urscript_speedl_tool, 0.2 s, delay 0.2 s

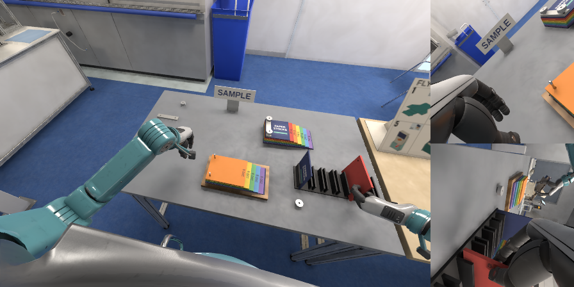R 476 561 232, 18 56 81, -98 0 22, 0, tips 15 36 124, 21 51 125, 4 52 124. L -103 526 373, 0 100 0, -22 0 -98, 29, tips 15 -25 125, 21 -69 125, 4 -69 126. Base. Camera 636, 0 79 61, 100 0 0

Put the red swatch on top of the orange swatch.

speedl(in_tool([-0.176, 0.058, -0.119, -0.04, -0.18, -0.30]), a=5) # right
rq_move(255) # right
set_thumb([0.000, 0.000, 0.000]) # right
set_index([0.000, 0.000, 0.000]) # right
set_middle([0.000, 0.000, 0.000]) # right
speedl(in_tool([0.000, 0.000, 0.000, 0.00, 0.00, 0.00]), a=5) # left
rq_move(177) # left
set_thumb([0.000, 0.000, 0.000]) # left
set_index([0.000, 0.000, 0.000]) # left
set_middle([0.000, 0.000, 0.000]) # left
set_base([0.000, 0.000, 0.00])
